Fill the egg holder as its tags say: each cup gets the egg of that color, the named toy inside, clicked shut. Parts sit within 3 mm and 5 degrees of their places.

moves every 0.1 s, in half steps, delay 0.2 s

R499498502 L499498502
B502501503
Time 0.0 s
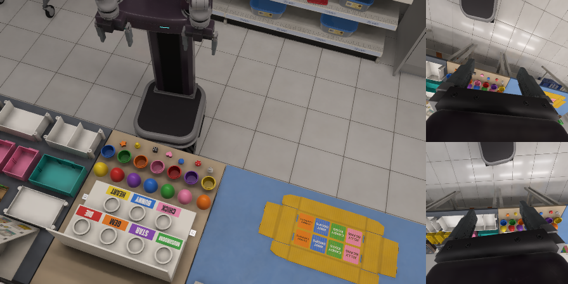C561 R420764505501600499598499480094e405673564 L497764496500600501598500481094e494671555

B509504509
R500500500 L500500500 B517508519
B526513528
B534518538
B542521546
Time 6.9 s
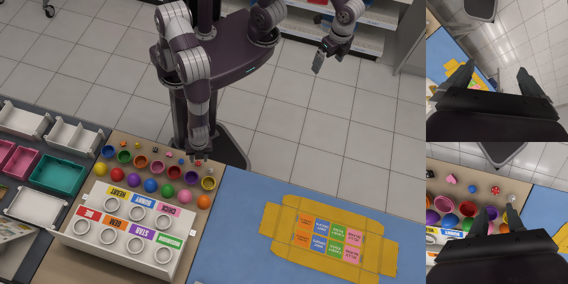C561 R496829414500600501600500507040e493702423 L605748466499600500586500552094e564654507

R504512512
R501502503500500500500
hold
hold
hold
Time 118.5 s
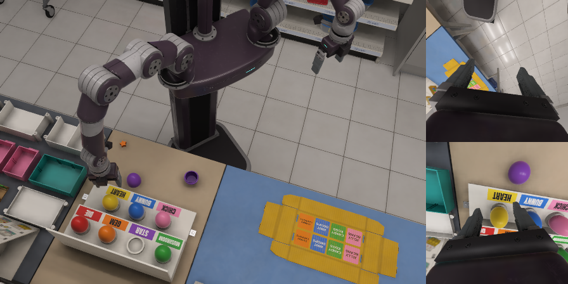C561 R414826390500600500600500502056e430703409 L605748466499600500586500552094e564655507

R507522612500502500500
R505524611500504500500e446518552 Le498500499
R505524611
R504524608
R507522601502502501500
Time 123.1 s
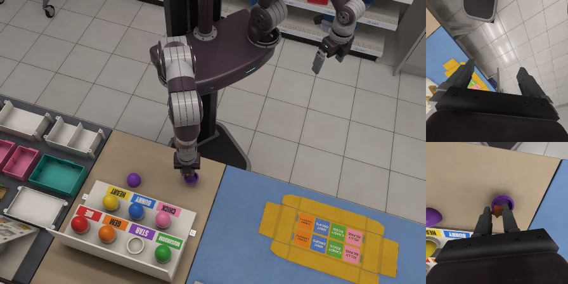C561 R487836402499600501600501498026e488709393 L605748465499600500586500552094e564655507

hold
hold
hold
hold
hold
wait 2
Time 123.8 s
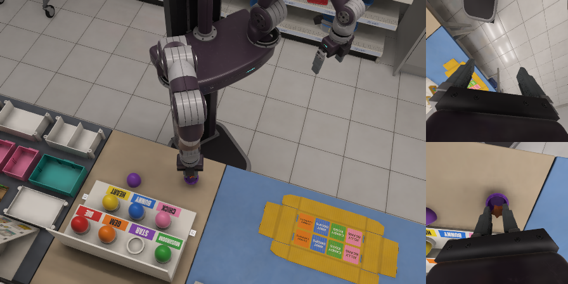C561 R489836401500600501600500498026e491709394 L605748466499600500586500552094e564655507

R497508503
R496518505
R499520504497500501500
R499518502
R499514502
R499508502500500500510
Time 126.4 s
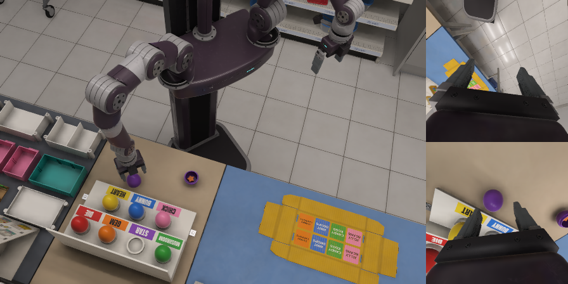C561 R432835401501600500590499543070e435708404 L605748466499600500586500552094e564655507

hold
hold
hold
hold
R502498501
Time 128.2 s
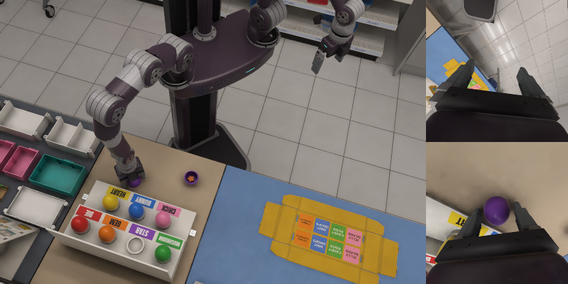C561 R431849401500600501590499544070e432721402 L605748465499600500586500552094e564655507

R501498503498500499473
hold
hold
hold
R502496501
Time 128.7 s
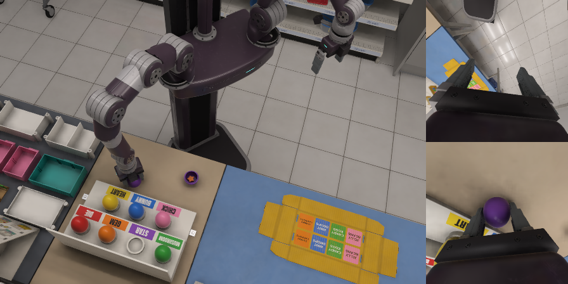C561 R431850401500600500590500544054e432722402 L605748466499600500586500552094e564655507

R502484501
R501468503
R507442503
R520424503502502501500
R551436502502510501500
R582462503500518500500
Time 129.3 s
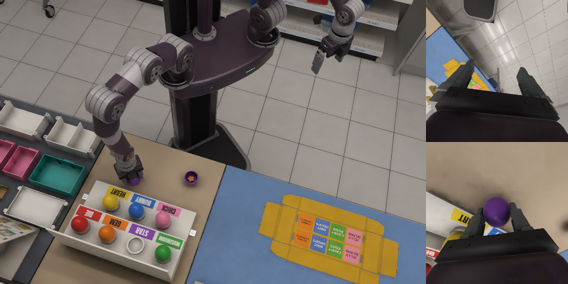C561 R432843401500600500590500544054e433716403 L605748465500600500586500552094e564655507

R599482503500524500500
R606492504501524498500
R605496506501522498500
R605496506499522497500
R605496506499522497500e605500476 Le500500500
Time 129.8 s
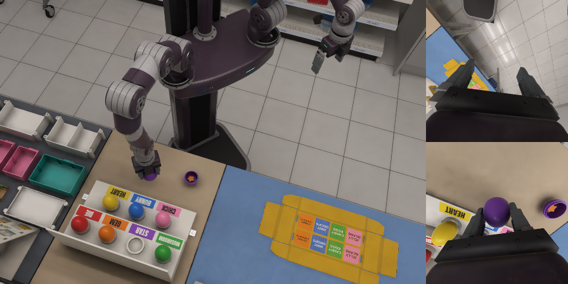C561 R452834401499600501596501530054e451707398 L605748466500600500586500552094e564655507

R605494506501522498500
R600496506501522498500
R592496505499520497500
R570496503499514497500
R546496503501510498500
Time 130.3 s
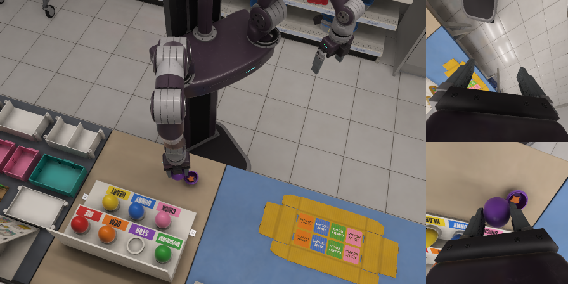C561 R479833401499600501599501510054e480706393 L605748465500600500586500552094e564655507

R521498501
R506500500
hold
hold
R499512502
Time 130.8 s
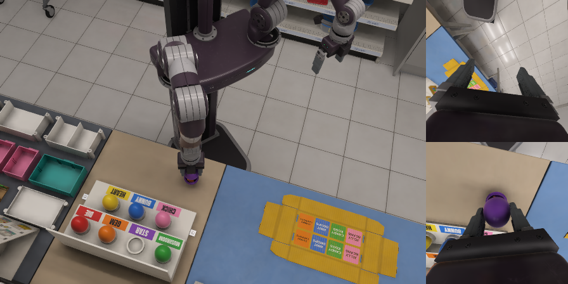C561 R490832401500600501600500502054e491706395 L605748466499600500586500552094e564655507

R497526503498500499500
R497536503
R497538501
R499532502
R499524502
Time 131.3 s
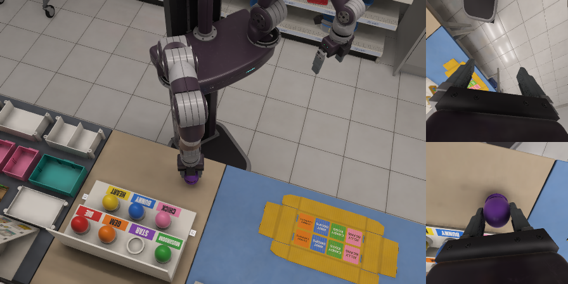C561 R489837401500600500600500502054e491711393 L605748466499600500586500552094e564655507

R499518502
R499518502
R499520502
hold
hold
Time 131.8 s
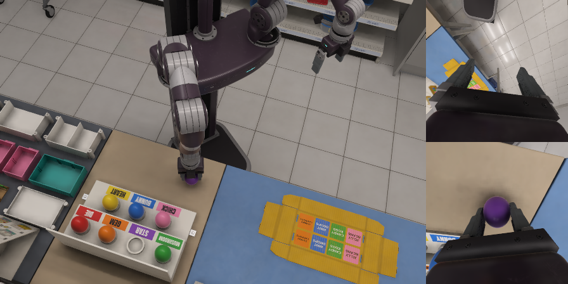C561 R489842401500600500600500502054e491716391 L605748466499600500586501552094e564655507

R497500501
R497478501
R497436501
R498400499
R488392487
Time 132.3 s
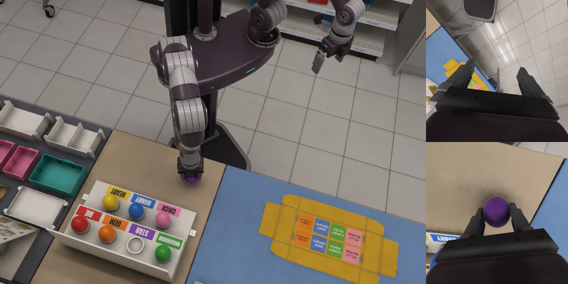C561 R489841401500600500600500502054e491715392 L605748465499600500586500552094e564655507

R473402469
R456436441
R442468416
R434490402
R433494395
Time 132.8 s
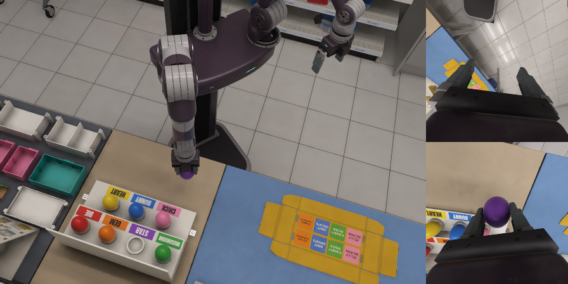C561 R484818394500600500600500502054e483691400 L605748466499600500586501552094e564655507

R431498401
R429498405
R431498405
R431498401
R431498401
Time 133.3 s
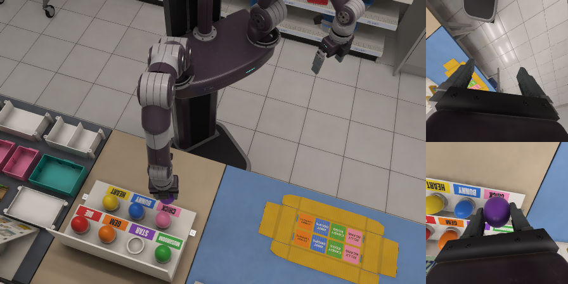C561 R467817369501600501600499502054e469695396 L605748465499600500586500552094e564655507

R431498401
R432504404
R436510409497502503500
R453514433
R469516458
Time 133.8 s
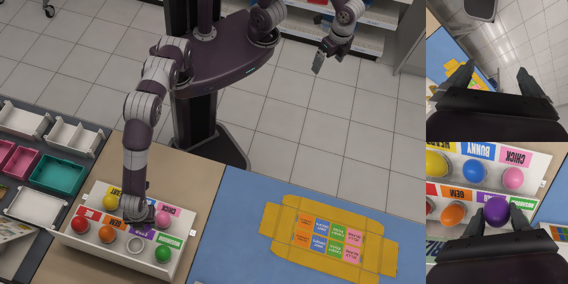C561 R449817344501600501600499502054e459710390 L605748465499600500586500552094e564655507

R486510482
hold
R499496502
hold
hold
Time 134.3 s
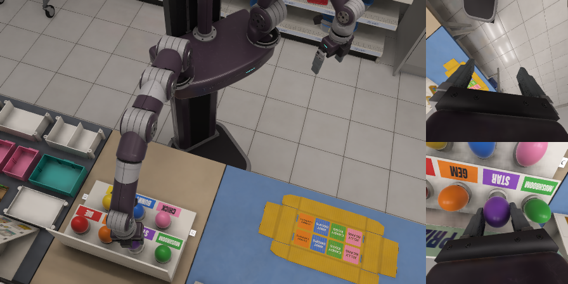C561 R441820333500600500600500502054e456722388 L605748465499600500586500552094e564655507

R502510501
R502522501
R502534501500498500500
R501538503
R501530503500500500500
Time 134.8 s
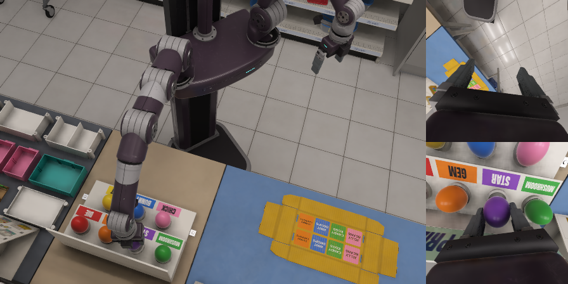C561 R441823333500600500600500502054e456724388 L605748465499600500586500552094e564655507

R501516503500500500514
R501506503
hold
hold
R501494503
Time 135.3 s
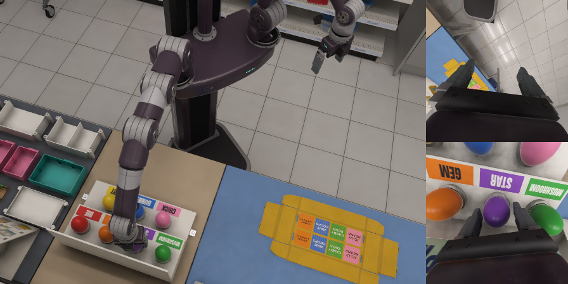C561 R442829333500600501600500502068e456731387 L605748465499600500586500552094e564655507

R502482507
R502466511
R503442525
R507426543
R516432566
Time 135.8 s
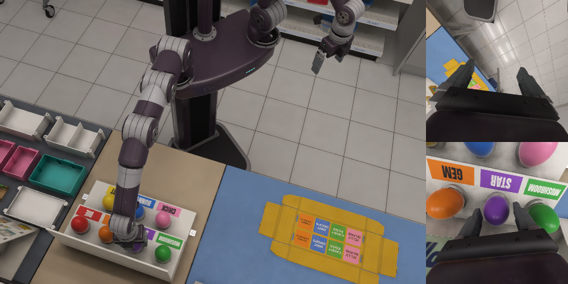C561 R442827334500600500600500502068e456727387 L605748465499600500586500552094e564655507

R524448588
R531466599
R534474603
R536478603
R535480605
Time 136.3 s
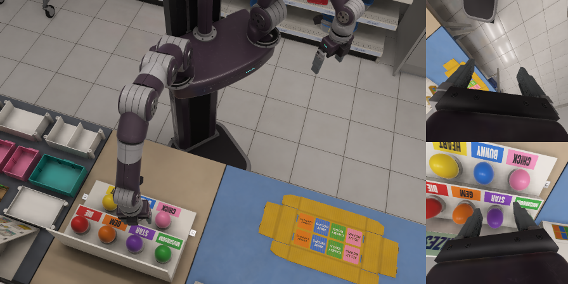C561 R446813351500600500600500502068e458701394 L605748466499600500586500552094e564655507

R533480605
R533480605
R532480602
R530482595
R522486571
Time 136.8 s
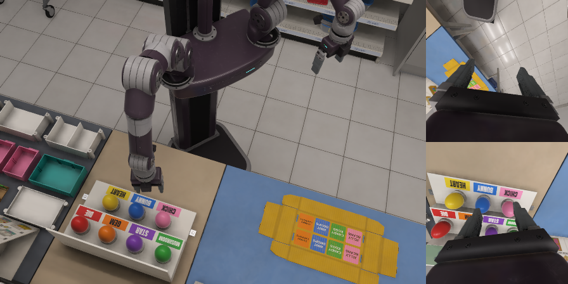C561 R455808377500600500600500502068e462686404 L605748465499600500586500552094e564655507

R515490546
R507494522
R503498510
hold
hold
